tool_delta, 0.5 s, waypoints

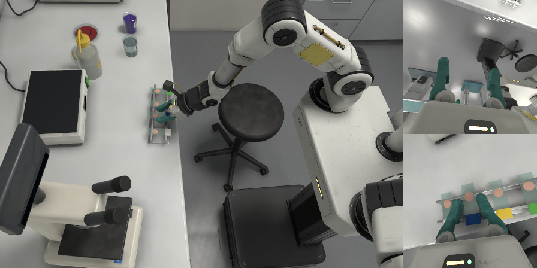R -40 895 565, -75 66 -1, -2 0 100, 25. L 228 516 -153, 0 100 0, -11 0 99, 72. Camera 947, 9 87 49, 99 -10 0

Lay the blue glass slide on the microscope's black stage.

R541421455506500495495 L499500500500500500500
